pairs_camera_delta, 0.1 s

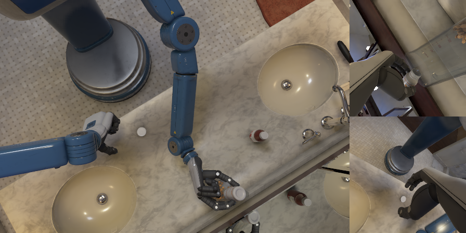R -246 87 1038, 31 38 87, -30 -83 47, 77, tips 21 17 177, 34 115 178, 9 116 178, -14 57 94, -30 55 85. L 216 290 1010, 94 24 -26, 32 -88 36, 42, tips 22 -33 176, 33 -96 178, 9 -97 177, -14 -61 79, -31 -59 72. Camera 1247, 0 -9 -100

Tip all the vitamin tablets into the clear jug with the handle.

R: position x=+0 y=+0 z=+0 grip=+1 thumb thumb_x=+0 thumb_y=+0 thumb_z=+0 index index_x=+0 index_y=+0 index_z=+0 middle middle_x=+0 middle_y=+0 middle_z=+0 ring ring_x=+0 ring_y=+0 ring_z=+0 little little_x=+0 little_y=+0 little_z=+0 | L: position x=-1 y=-1 z=-1 grip=-15 thumb thumb_x=+2 thumb_y=-31 thumb_z=-9 index index_x=-2 index_y=+14 index_z=-4 middle middle_x=+0 middle_y=+15 middle_z=-5 ring ring_x=-1 ring_y=+0 ring_z=+0 little little_x=+1 little_y=+1 little_z=+1
